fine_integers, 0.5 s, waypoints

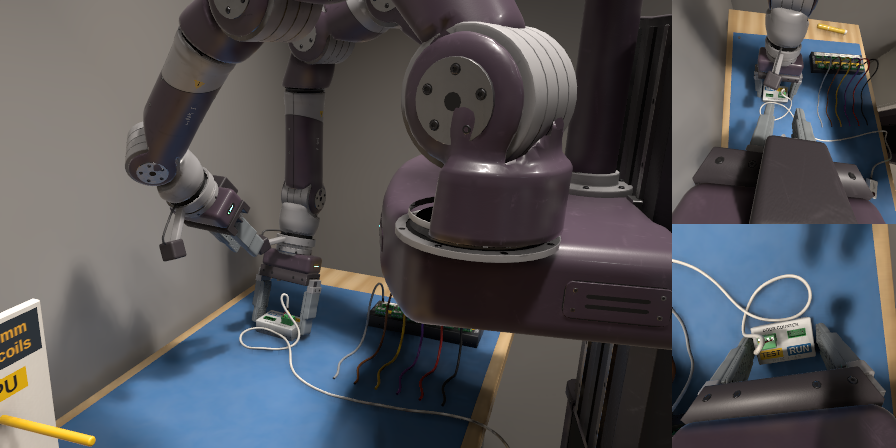R 355 -266 19, 10 29 -95, 96 -29 1, 85. L 385 -165 195, -29 -64 -71, -92 39 3, 28. Base. Camera 87 665 493, 18 -94 -29, -98 -19 2
35535,-26613,1910,-23581,-17485,-3816,8547,38467,-16507,19457,13580,-20081,5185,2826,0,0,0

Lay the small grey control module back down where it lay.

35517,-26646,1921,-23411,-17649,-3788,6449,38477,-16464,19454,13580,-20080,5189,2826,-9,-2,1
